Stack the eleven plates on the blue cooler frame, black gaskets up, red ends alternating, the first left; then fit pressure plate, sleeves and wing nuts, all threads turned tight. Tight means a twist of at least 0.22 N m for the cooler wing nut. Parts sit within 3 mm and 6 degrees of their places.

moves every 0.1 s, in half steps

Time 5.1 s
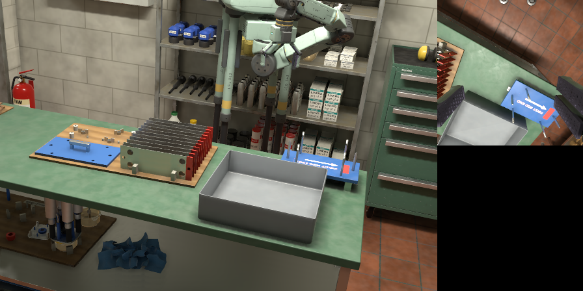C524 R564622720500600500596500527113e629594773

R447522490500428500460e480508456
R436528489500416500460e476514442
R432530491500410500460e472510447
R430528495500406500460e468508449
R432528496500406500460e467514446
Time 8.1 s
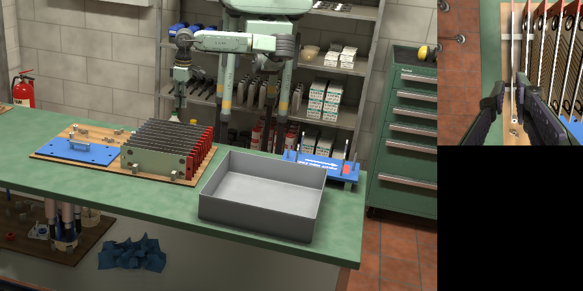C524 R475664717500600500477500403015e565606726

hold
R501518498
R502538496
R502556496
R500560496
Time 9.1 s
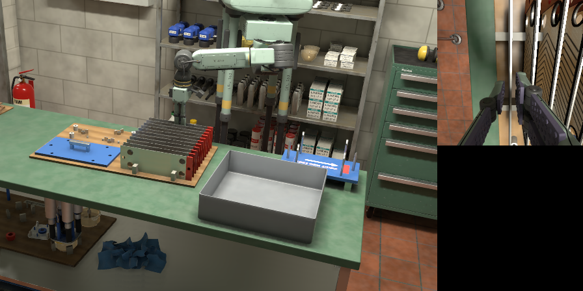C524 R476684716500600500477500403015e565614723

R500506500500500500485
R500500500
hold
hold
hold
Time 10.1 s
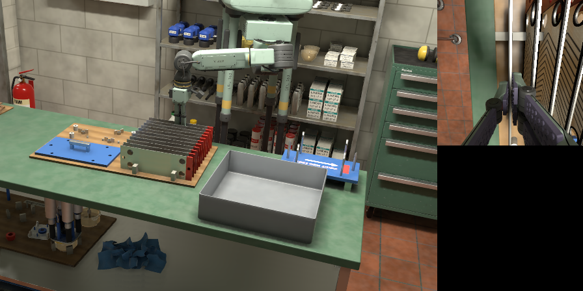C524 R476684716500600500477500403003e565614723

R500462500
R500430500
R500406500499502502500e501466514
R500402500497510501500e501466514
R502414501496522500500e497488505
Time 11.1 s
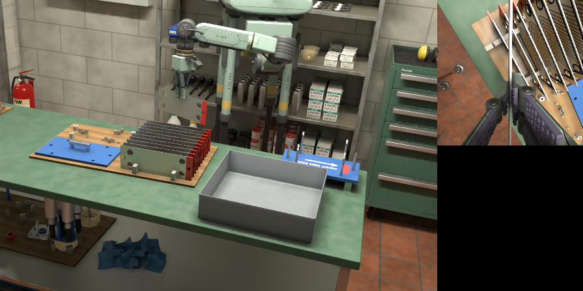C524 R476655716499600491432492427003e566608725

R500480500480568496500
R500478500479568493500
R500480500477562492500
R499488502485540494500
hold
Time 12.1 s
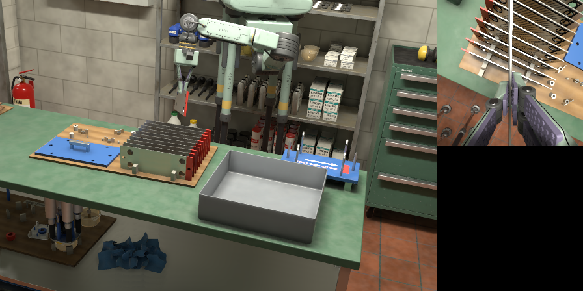C524 R476650716494596472402489481003e568605726

R500478500470560484500e505508496
R500478500468560483500e501520489
R498484499467560480500e500510496
R500488500465558477500
R500492500462556473500
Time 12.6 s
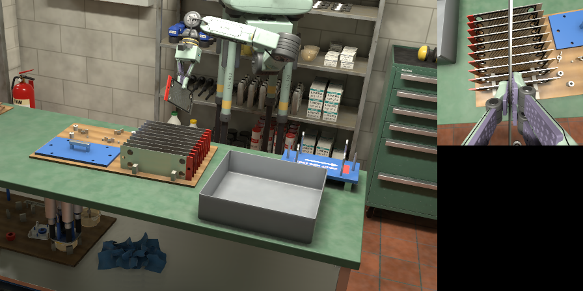C524 R476646716488585448409512539003e570606726

R500498500463552471500e502498501
R500508500462550469500e497512494
R500516500461548466500e496504498
R500526500458546464500e495504497
R500532500458542464500e489510494
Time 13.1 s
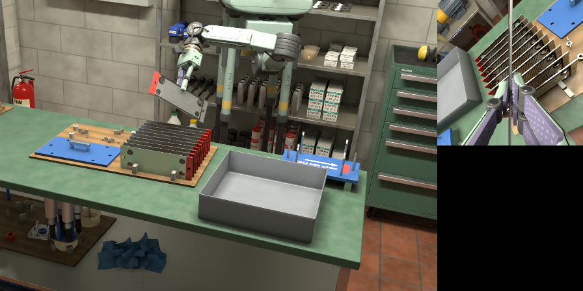C524 R476649716484566427442554561003e569606726

R499542502455540460500e482506495
R500546500456536459500e474512493
R499550502455532456500e463504496
R500556500453528457500e448492504
R500564500448522461500
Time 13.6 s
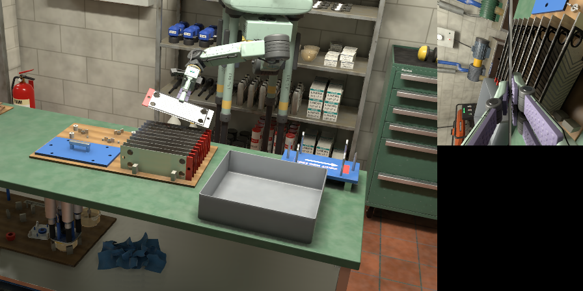C524 R476663715480539410486590542003e561607726

R501570503446516469500
R501570503450510478500
R501566503459506487500
R500556500473502495500e418530509
R500542500488500498500e437506516
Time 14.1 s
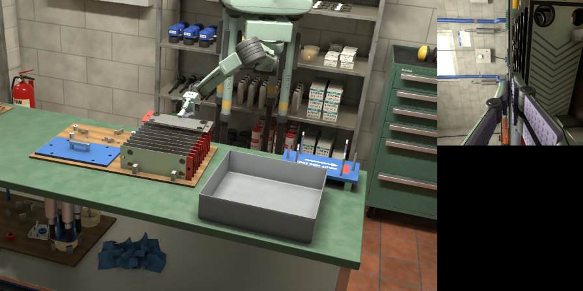C524 R476679716477508403501600508003e538613727

R500524500496500500500e460494515
R502516501e483500507
hold
hold
hold
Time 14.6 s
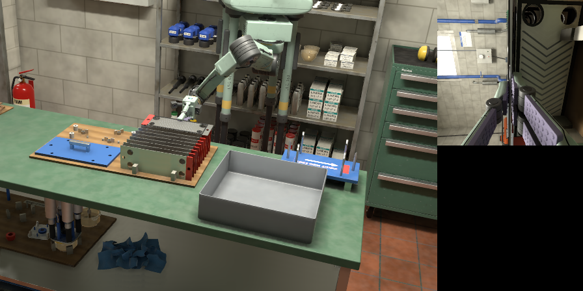C524 R476682716477507403501600507003e532613729

R500500500
R500500500498500499520
hold
R500500500500500500500
hold
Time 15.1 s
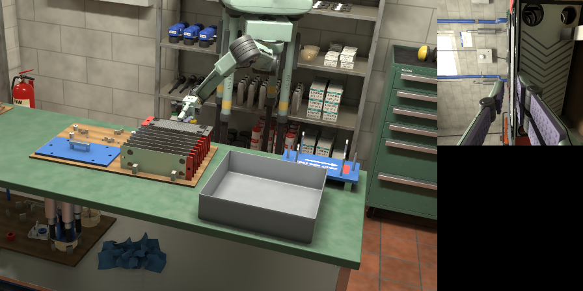C524 R476682716477507403501600507020e532613729

hold
hold
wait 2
R499502502
R502502510e483488511
R504500518501500498540e472474523
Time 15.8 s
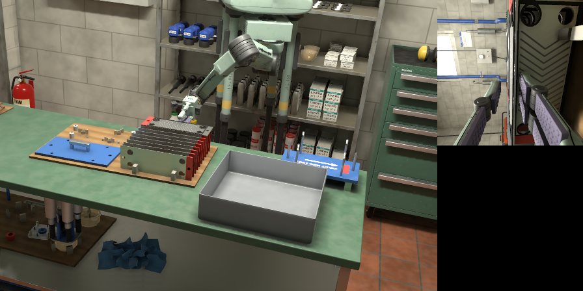C524 R476682717477507403501600507026e531612729

R507492529505500498540e483472520
R511486535514500496540e509472509
R507476529529498493540e550458499
R503466515544498489540e601458485
R498464495555498486540e644484468
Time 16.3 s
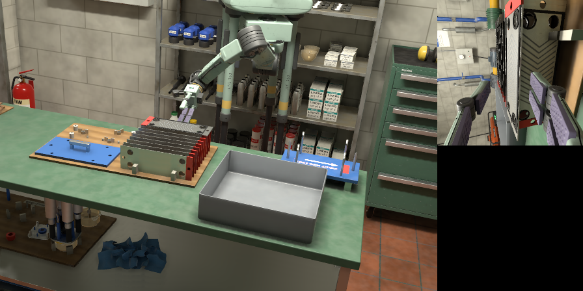C524 R477676723479531407507595530060e538603731

R494466477562500485540e658528457
R489472460565500485539e642564458
R489474453567500485500e608562471
R489482456565502485500e567544485
R490488459564502486500e537534490
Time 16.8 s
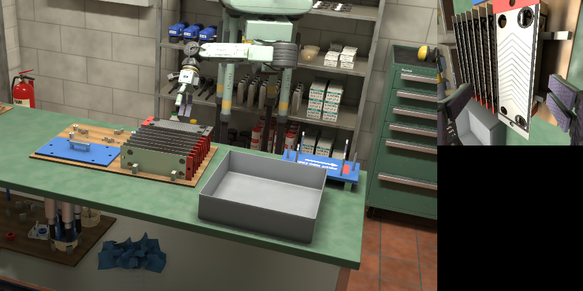C524 R475671715486575436518566573100e568613723

R491498466564500486500e508536489
R492506468564500486500
R492510473562500485500e473528490
R493510474558500485500e464522492
R494506481544500489500
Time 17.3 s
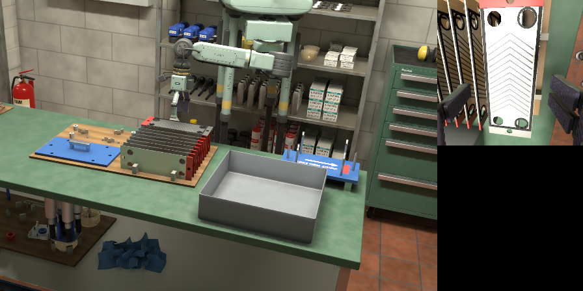C524 R473672706498600491523510597104e565621721

R498506487529500493500
R500504496514500496500
hold
hold
hold
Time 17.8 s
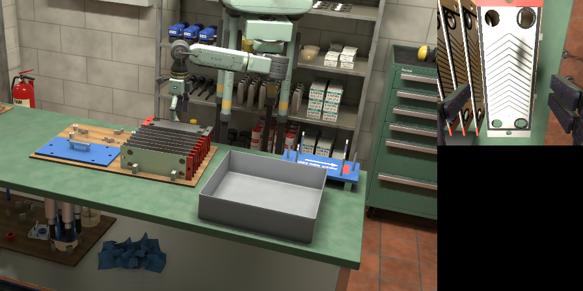C524 R473672706501600500523500597104e561624720

R501500498
hold
R501500498
R501500498
hold
R501500498
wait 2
R500510500
R500522500
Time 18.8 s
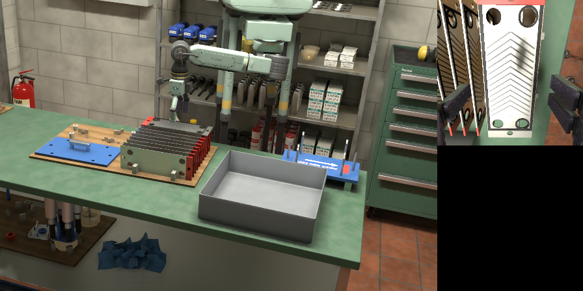C524 R473673705501600500523500597104e561624720

R500536500
R500540500501500503500
R500534500
R500522500
R499510502
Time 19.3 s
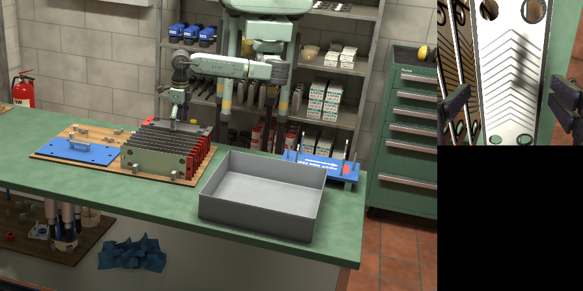C524 R473681705499600500523500597104e563628719

R499504502500500500476
hold
hold
hold
hold
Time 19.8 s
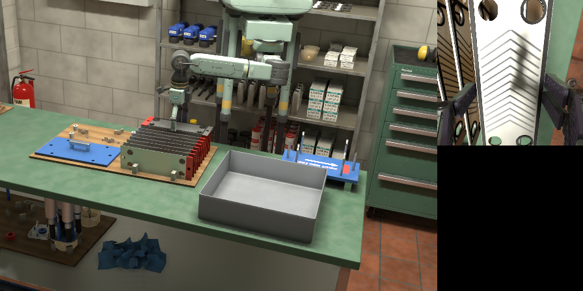C524 R473681705499600500523500597090e563628719

hold
hold
hold
R501498498
R504490497500498500500
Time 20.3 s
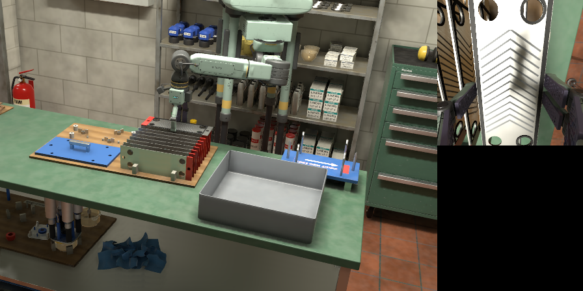C524 R473681705500600500523500597089e563628719

R511480497500492500500
R533470493500478500500
R558466485500462500500
R583470476500446500500
R596476472501436498500
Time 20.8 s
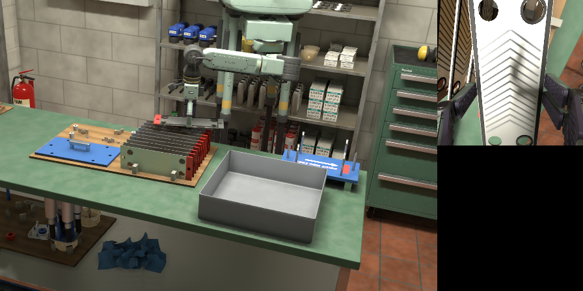C524 R487674701499600500492500600089e573624720

R604482471501432498500
R606482470501428498500
R608482471500428500500
R604482471500430500500
R606482470500430500500
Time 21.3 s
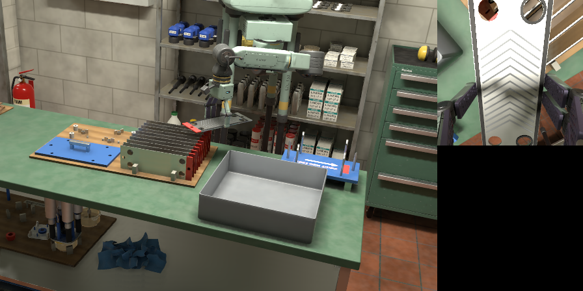C524 R511670695499600499439500579089e595619727

R604482471501430498500
R604484471501430498500
R604486471501430498500
R604488471500432500500e557494542
R604490471500432500500
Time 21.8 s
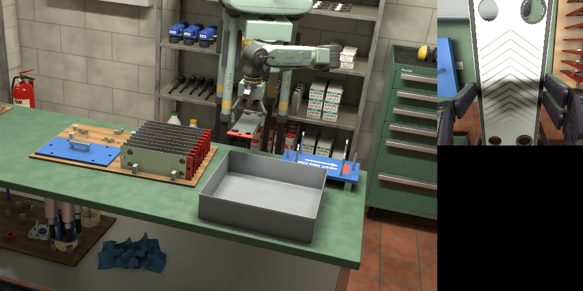C524 R541666687500600500403500522089e612616738

R604494471500430500500
R604496471500430500500
R604500471500430500500
R606500470500430500500
R606500470501430498500
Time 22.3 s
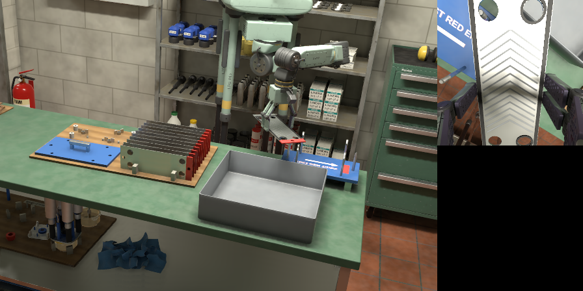C524 R568666679499600500408499460089e624614749

R606500470501430498500
R604500471500430500500
R604502471500430500500
R603506473499432497500
R595512474499436497500
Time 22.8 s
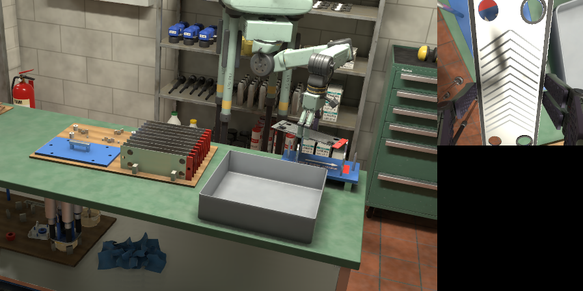C524 R595667672500600500449500414089e628613755

R580520477498446499500
R559526483500460500500
R532526490500478500500
R511518497
R503510499
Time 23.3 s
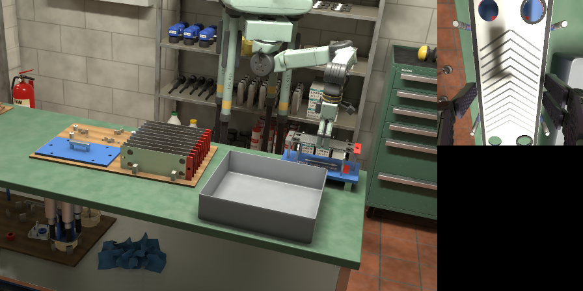C524 R605673669499600500471500404089e630615756

hold
R500500500500500500500
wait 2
R498502499
R498506499501498498500
R497514501
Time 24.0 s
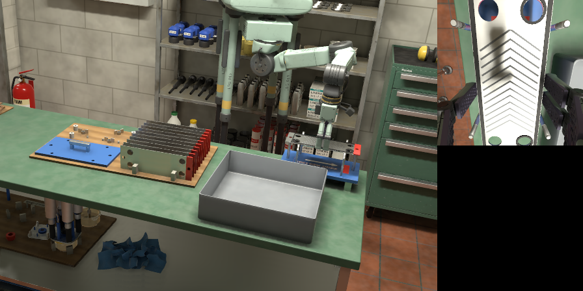C524 R605674669500600500472501404089e630616756

R497522501
R500530500
R500538500
R500546500
R500550500
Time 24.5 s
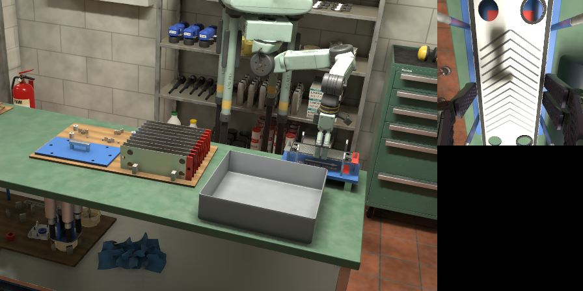C524 R605683669500600501472501404089e631619755

R500552500
R500550500
R500538500
R500522500
R499510502498500499500
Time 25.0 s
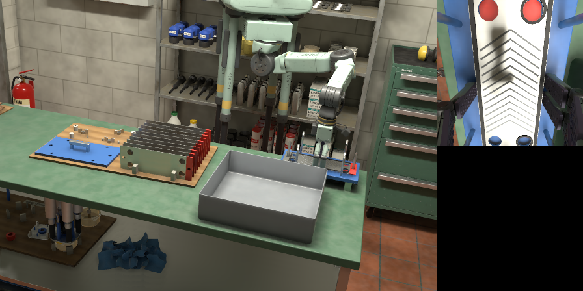C524 R605693669500600500472500404089e632624754

R499504502498500499515
R500500500
hold
hold
R500498500
